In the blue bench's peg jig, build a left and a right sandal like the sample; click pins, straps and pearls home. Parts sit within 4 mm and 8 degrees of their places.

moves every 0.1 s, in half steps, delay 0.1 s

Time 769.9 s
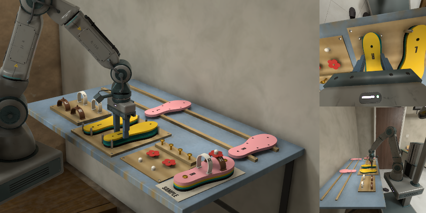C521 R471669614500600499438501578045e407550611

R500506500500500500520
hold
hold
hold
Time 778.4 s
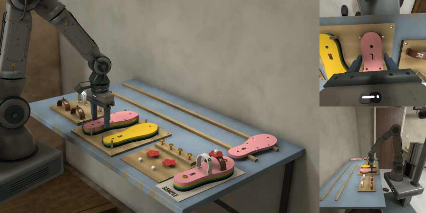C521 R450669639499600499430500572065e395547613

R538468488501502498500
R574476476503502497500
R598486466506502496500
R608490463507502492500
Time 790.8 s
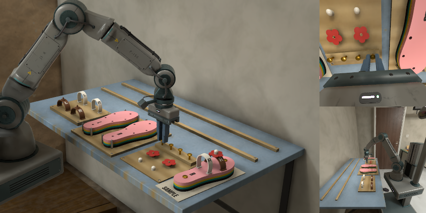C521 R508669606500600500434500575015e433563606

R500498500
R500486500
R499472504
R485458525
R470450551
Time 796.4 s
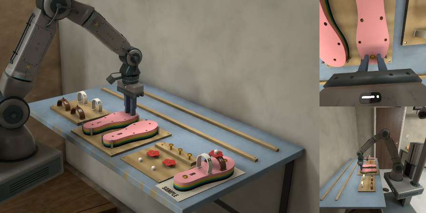C521 R476667660500600500434500575025e416556624

R517480476500500500506
R531480451
R545484429
R554486417
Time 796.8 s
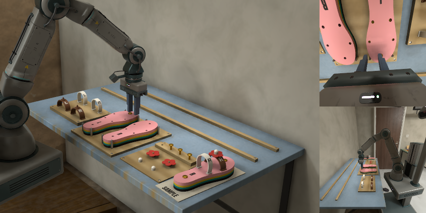C521 R481663653500600500434500575031e415555622

R556492411
R556494409
R556496411
R557496412
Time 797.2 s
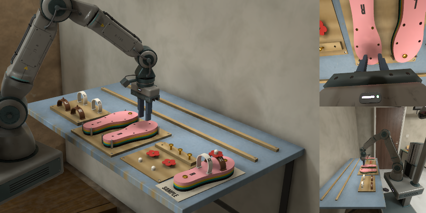C521 R493661634500600500434500575031e419556616

R558498410
R556498409e539518465
R556500411
R554502415
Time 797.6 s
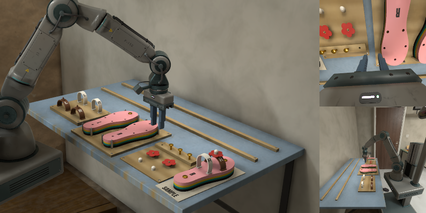C521 R504661615499600500434500575031e427559610

R547506425
R537506441
R524508460
R517508476
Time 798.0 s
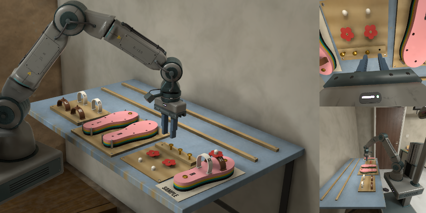C521 R513662600500600500434500575031e434563604

R509508486
R504506495
hold
hold
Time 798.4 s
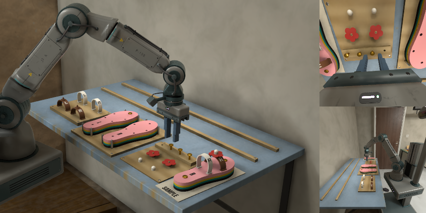C521 R515663598500600500434500575031e436565602

hold
hold
R500500500
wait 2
R501504498
R499512497
R499520497
R501522498
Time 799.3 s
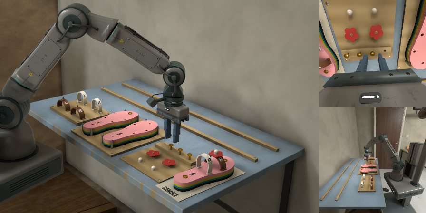C521 R515664597500600500434500575031e437566602

R501520498
R500514500
R500508500
hold
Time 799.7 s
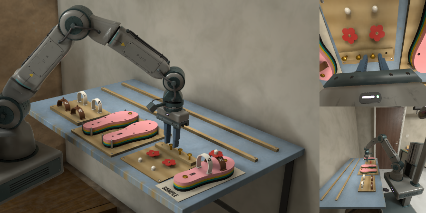C521 R515668597500600500434500575031e438567602

hold
R500500500500500500469
hold
hold
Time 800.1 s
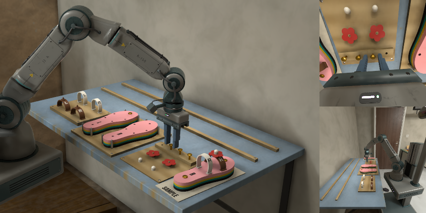C521 R515669597500600500434500575031e439567602

hold
R500498500
R500488500
R495474502
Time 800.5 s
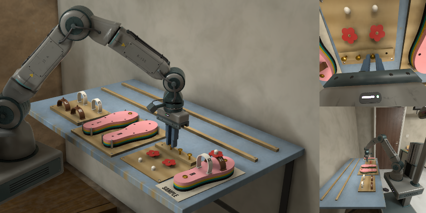C521 R515669597500600500434500575015e439567602

R475462511
R452454522
R431460536
R416472543
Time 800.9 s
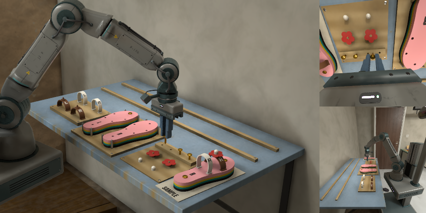C521 R509660600500600500434500575015e432562603

R407482544
R404486546
R404490546
R406494546
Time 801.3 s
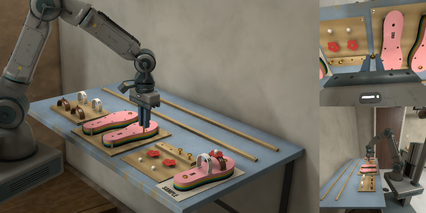C521 R489657610500600500434501575015e416553606

R406494546
R406494546
R404496546
R404498546
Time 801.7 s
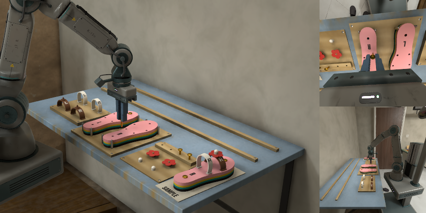C521 R469656620500600500434500575015e399548607

R409500545
R416502541
R431504534
R447506524
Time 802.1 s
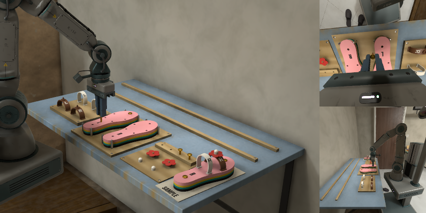C521 R452656629500600500434500575015e384546606

R465508516
R480508510
R492506506
hold
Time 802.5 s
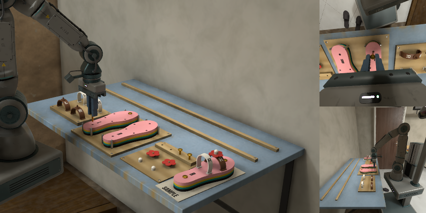C521 R443657633500600500434500575015e379545605

R500502500
hold
hold
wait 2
R500504500
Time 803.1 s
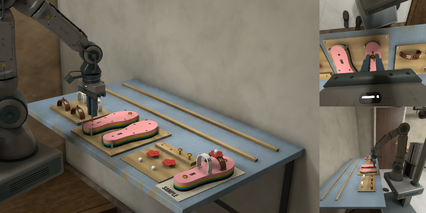C521 R443658633500600500434500575015e379545605

R500510500
R500518500
R500524500
R500528500
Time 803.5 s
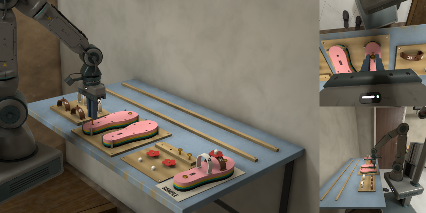C521 R443661633500600500434500575015e381546606

R502528501
R500522500
R500516500
R500516500
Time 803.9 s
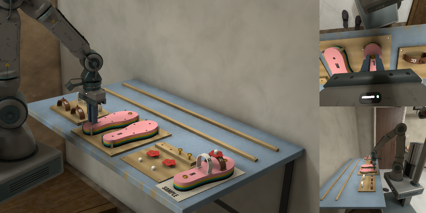C521 R443665633500600500434500575015e385546607

R500518500
R500516500
R500512500
R500514500
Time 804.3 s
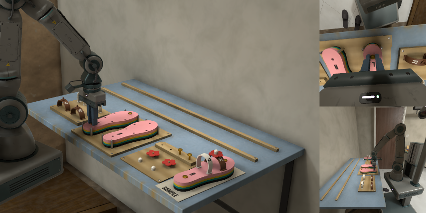C521 R443667633500600500434500575015e386546607

R500514500
R500514500
R500516500
hold
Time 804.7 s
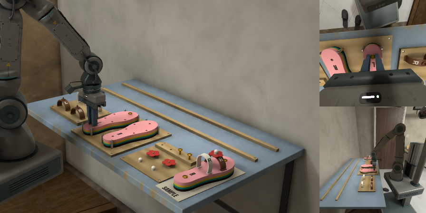C521 R443667633500600500434500575015e387546608

hold
R500506500
R500498500
R500496500
hold
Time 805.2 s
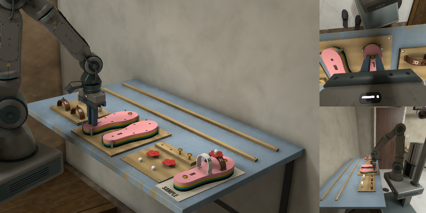C521 R443667633500600500434500575015e387546607

hold
R500498500500500500510
hold
hold
hold
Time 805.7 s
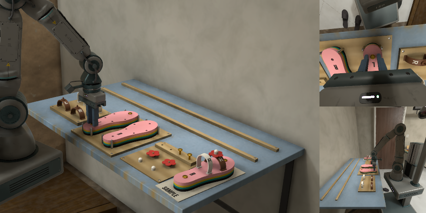C521 R443667633500600500434500575025e386546607

R503494499
R508486494
R527480484500500500506
R555482470
R580486457
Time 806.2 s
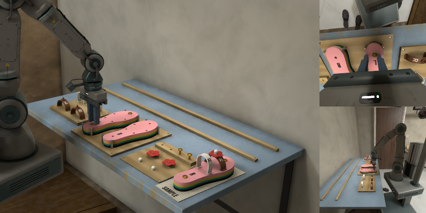C521 R445665632500600500434500575025e386546607

R593490451
R596492448
R598496447
R598496447
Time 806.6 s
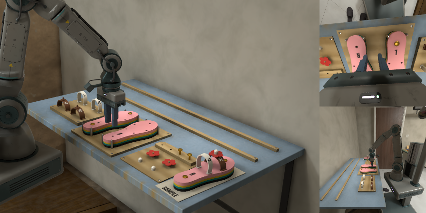C521 R462662623500600500434500575031e397547608

R596498446e573522489
R596498446
R596498446
R598498449500500500500
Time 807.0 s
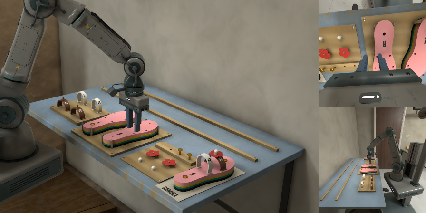C521 R482661611499600500434500575031e413552606

R598500449
R596502446
R593502449
R583504454
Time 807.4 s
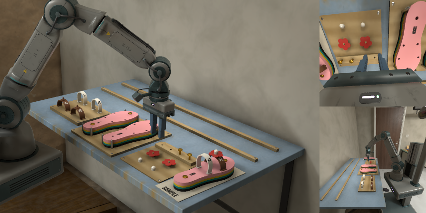C521 R503661600499600500434499575031e429560603

R567508464
R547508474
R531508483
R516508491
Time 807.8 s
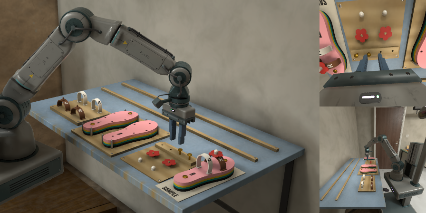C521 R519662591499600500434499575031e440568599

R508506496
hold
hold
hold
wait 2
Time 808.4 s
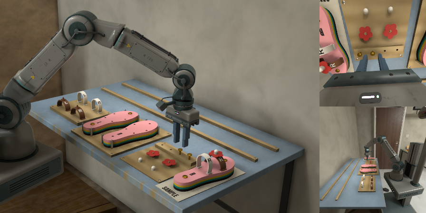C521 R522663589499600500434500575031e442570599

hold
R500506500
R500512500
R500520500
R500524500
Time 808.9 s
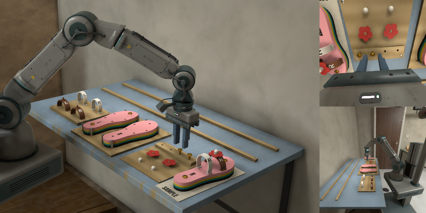C521 R522665589499600500434500575031e443571599

R500520500
R500512500
R500506500
hold
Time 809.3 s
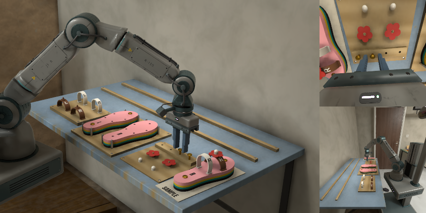C521 R522669589499600500434500575031e444572599

hold
R500500500500502500469
hold
hold
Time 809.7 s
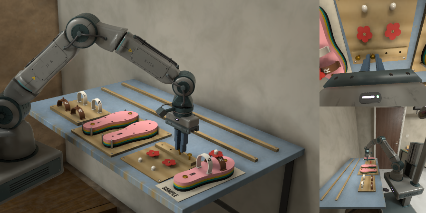C521 R522669589499600500435500576015e444572599

hold
R500498500
R500488500
R497476503
R486466523
R474464546
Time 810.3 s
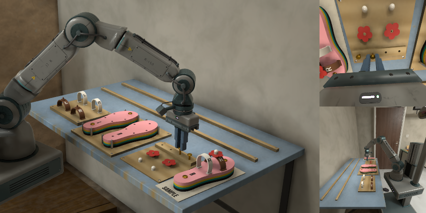C521 R522667589499600500435500576015e443571599

R464468570
R455476584
R451482589500498500500
R451484589
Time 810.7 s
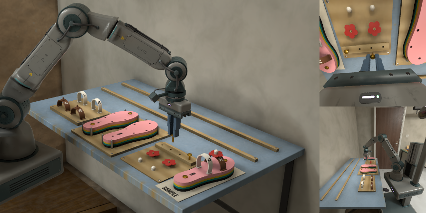C521 R515660602500600500435500576015e435564605

R451486589
R451490589
R452492585
R456494578
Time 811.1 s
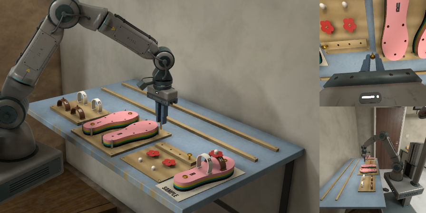C521 R505657621500600500434500575015e427559611

R465498564
R475502549
R483506530
R490508518
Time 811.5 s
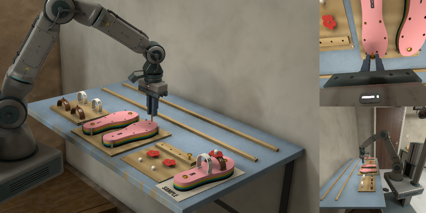C521 R498657635500600500434500575015e422557616

R495506509
R499504502
hold
hold
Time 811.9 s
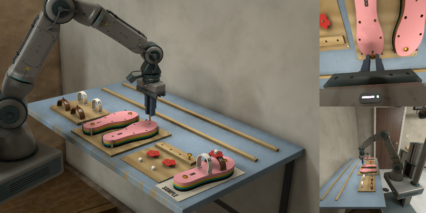C521 R496658638500600500434500575015e422557617

R500500500
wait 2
R500504500
R497510501
R497518501
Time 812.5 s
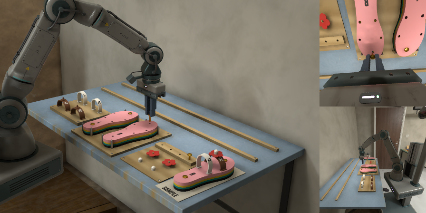C521 R496659638500600500434500575015e422557617

R499524502
R500528500
R500528500
R500522500
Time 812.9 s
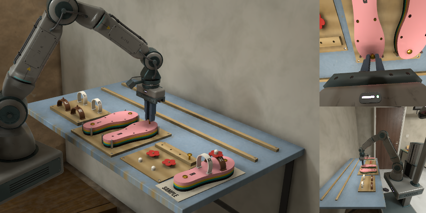C521 R496664638500600500434500575015e424558617

R498516499
R498518499
R498520499
R498522499
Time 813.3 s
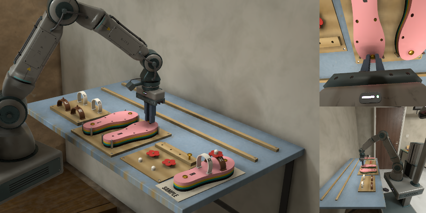C521 R496665638500600500434500575015e425559617

R498524499
R498522499
R498518499
R498518499
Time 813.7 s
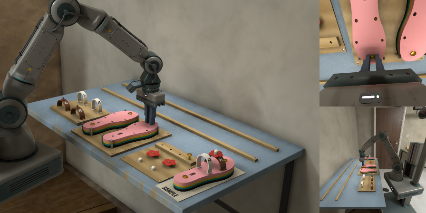C521 R496667638500600500434500575015e426559618

R498520499
hold
R497514501
R497506501
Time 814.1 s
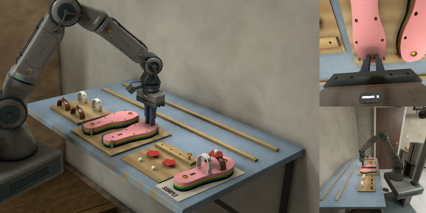C521 R496668638500600500434500575015e426560618

R497496501
hold
R498496499
hold
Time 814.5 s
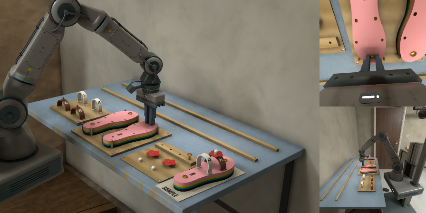C521 R496667638500600500434500575015e426559618

hold
R498498499500500500510
hold
R500498500
hold
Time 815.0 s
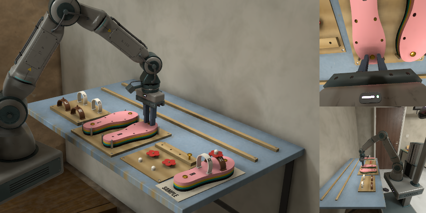C521 R496667638500600500434500575025e425559618

R503494499
R504482495
R515474475500500500506
R531476447
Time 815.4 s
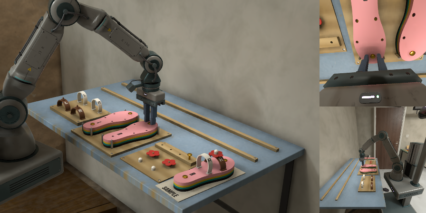C521 R496665638500600500434500575025e425559617

R548484421
R556492409
R558496404
R556496403e539522460
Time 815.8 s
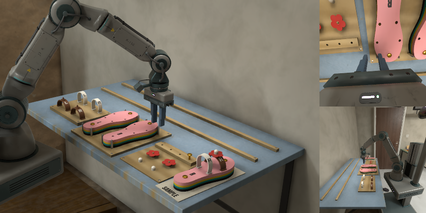C521 R505661623500600500434500575031e429560612

R556496403e539526459
R558496404498500499500e541530461
R558496404
R558496405
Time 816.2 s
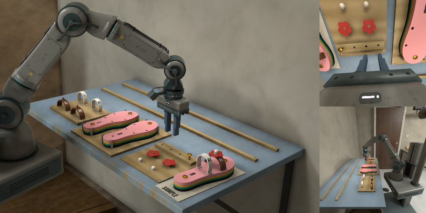C521 R517661602499600500434500575031e437566604

R550498416
R540504433
R529510453
R518514472
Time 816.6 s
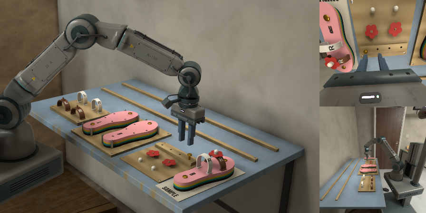C521 R527660584499600499434500575031e445573596

R508514488
R501508496
R501502498
hold
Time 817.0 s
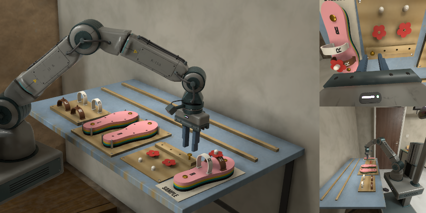C521 R530663580499600499434500575031e448576594

R500500500
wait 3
R500506500
R500512500
R500520500
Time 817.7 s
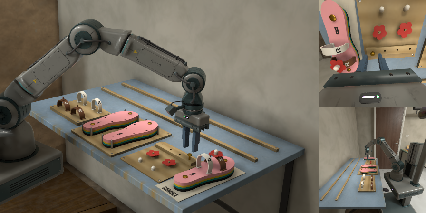C521 R530664580500600499434501575031e448576594

R500524500
R500520500
R500514500
R500508500
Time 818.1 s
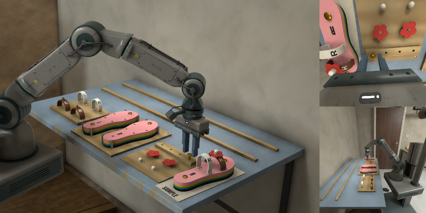C521 R530668580500600499434500575031e449577594

hold
hold
R500498500500502500470
hold
